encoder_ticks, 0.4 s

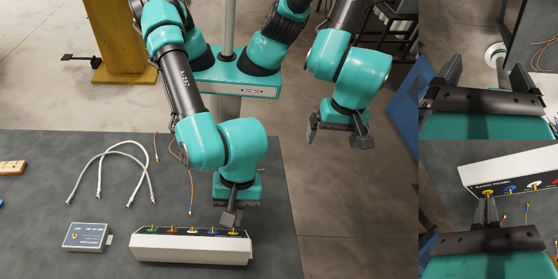R joints -19 65 55 151 -53 27, 780 92 95, 29 2 -96, 10 -100 0, 3. L joints -2 26 112 -28 46 22, 566 315 149, 0 0 -100, 0 -100 0, 94. Camera 1048 82 633, -67 -10 -74, -14 99 -1
1831,2792,2668,3767,1449,2353,3,2031,2344,3325,1724,2571,2301,94

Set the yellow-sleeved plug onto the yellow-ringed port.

1834,2804,2650,3770,1445,2346,0,2031,2344,3325,1724,2571,2301,94
